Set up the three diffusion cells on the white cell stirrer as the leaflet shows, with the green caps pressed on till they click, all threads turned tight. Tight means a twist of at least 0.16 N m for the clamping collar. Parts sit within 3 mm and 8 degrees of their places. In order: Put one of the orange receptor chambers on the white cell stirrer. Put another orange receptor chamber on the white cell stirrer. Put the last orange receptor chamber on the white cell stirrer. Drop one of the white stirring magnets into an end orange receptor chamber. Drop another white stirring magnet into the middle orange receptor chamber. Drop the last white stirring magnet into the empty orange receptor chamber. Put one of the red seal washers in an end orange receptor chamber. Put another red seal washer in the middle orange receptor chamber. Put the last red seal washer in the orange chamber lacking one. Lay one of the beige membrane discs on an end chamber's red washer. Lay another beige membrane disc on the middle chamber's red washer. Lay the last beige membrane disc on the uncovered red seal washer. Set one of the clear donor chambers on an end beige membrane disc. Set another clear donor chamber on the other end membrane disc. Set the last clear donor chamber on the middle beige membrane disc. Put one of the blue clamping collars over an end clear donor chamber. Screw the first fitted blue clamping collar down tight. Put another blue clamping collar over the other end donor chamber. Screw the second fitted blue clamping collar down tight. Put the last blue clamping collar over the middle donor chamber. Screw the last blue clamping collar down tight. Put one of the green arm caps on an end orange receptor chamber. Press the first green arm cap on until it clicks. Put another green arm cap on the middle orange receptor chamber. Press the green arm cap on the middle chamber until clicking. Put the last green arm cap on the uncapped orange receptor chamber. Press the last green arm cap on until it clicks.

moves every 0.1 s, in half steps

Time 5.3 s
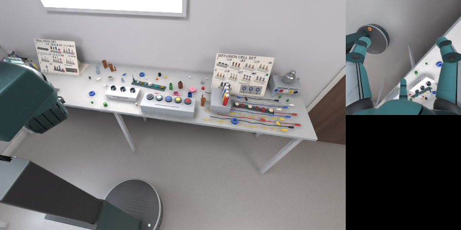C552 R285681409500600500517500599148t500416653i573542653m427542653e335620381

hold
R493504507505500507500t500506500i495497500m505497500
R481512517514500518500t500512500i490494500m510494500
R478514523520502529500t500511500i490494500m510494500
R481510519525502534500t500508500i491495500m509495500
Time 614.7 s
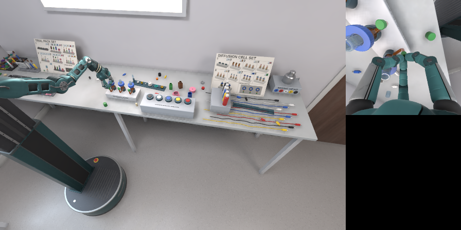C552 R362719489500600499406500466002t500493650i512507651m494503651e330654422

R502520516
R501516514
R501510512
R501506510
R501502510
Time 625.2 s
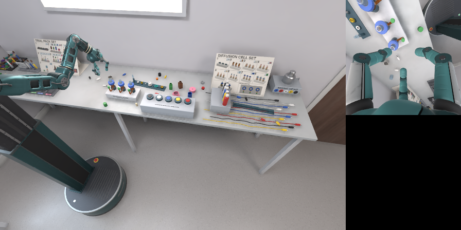C552 R361682489501600500406500465060t500462652i533519653m467519653e330651425

hold
hold
hold
hold
hold
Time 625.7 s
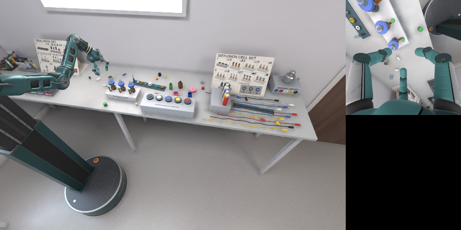C552 R361682489501600500406500465060t500462652i533519653m467519653e330651425

hold
hold
hold
hold
hold
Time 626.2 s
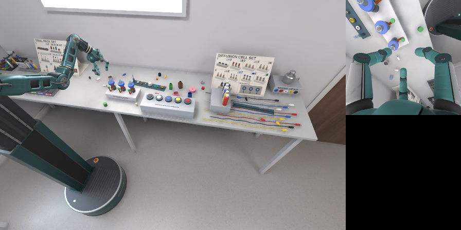C552 R361682489501600500406500465060t500462652i533519653m467519653e330651425

done
